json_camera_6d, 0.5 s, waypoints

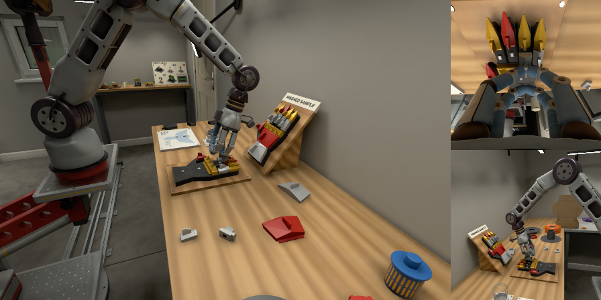R -25 5 727, -34 90 26, 33 38 -86, 0, tips 19 -7 145, 18 8 146, -18 4 145, -18 -5 145. Base. Camera 409, 0 -91 -43
{"arm": {"position": [-0.025, 0.005, 0.727], "rotation": [0.880, 0.207, 0.429, 0.332, 0.379, -0.864], "gripper": 0.000, "thumb": [0.019, -0.007, 0.145], "index": [0.018, 0.008, 0.146], "middle": [-0.018, 0.004, 0.145], "ring": [-0.018, -0.005, 0.145]}, "base": [0.000, 0.000, 0.000]}

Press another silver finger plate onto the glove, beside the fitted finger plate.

{"arm": {"position": [-0.029, 0.014, 0.728], "rotation": [0.873, 0.207, 0.441, 0.350, 0.362, -0.864], "gripper": 0.000, "thumb": [0.019, 0.021, 0.126], "index": [0.018, -0.034, 0.113], "middle": [-0.018, -0.034, 0.114], "ring": [-0.018, 0.034, 0.114]}, "base": [0.000, 0.000, 0.000]}
